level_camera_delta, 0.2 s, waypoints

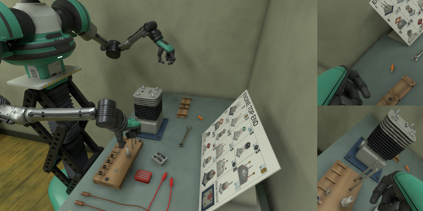R -123 453 522, 3 100 1, 29 -2 96, 9, tips 18 30 107, 18 64 108, 6 44 74, -10 40 66, -22 38 60. L 40 309 1010, 0 100 0, -89 0 45, 10, tips 18 -29 106, 17 -64 108, 6 -43 74, -10 -40 66, -22 -39 59. Base. Camera 582, -1 49 87, 100 1 0

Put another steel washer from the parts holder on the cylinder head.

R482545473499485501501t500499500i500500500m500500499r500500500l500500500 L500500500500500500501t500501500i500500500m500500500r500500500l500500500 B500500500
